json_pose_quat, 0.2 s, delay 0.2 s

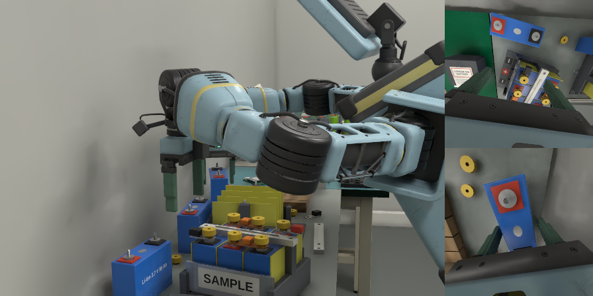R 661 -254 70, 0 0 -100, 90 43 1, 73. L 457 403 204, 0 0 -100, 0 -100 0, 110. Base. Camera -34 1432 511, 37 -91 -18, -93 -37 -2
{"right": {"position": [0.661, -0.254, 0.070], "rotation": [0.001, 0.535, 0.845, 0.002], "gripper": 0.073}, "left": {"position": [0.457, 0.403, 0.204], "rotation": [0.001, 1.000, 0.001, 0.001], "gripper": 0.110}, "base": [0.000, 0.000, 0.000]}

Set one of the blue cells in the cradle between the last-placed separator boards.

{"right": {"gripper": 0.041}}
